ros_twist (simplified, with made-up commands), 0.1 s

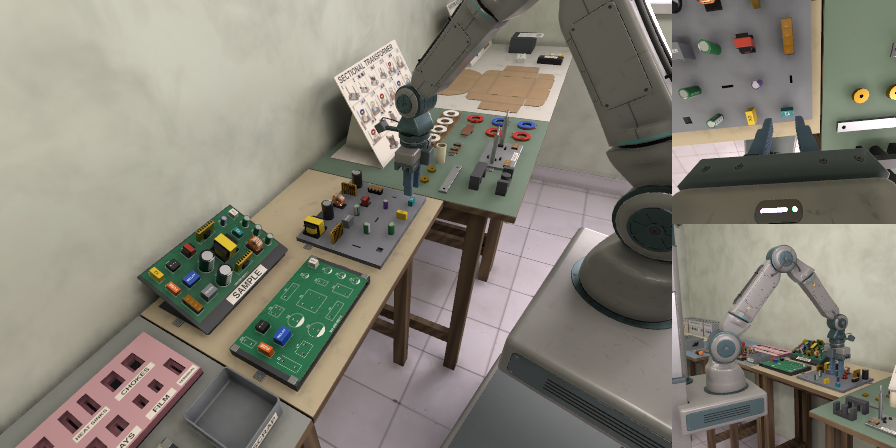R 530 -61 871, 0 0 -100, 19 -98 0, 32. Base. Camera 99 608 1398, 57 -53 -63, -73 -68 -9

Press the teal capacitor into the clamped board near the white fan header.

twist: {linear: {x: -0.001, y: -0.005, z: -0.030}, angular: {x: 0.00, y: 0.00, z: 0.00}}
gripper: {position: 0.032}
cmd_vel: {linear: {x: 0.000, y: 0.000}, angular: {z: 0.00}}
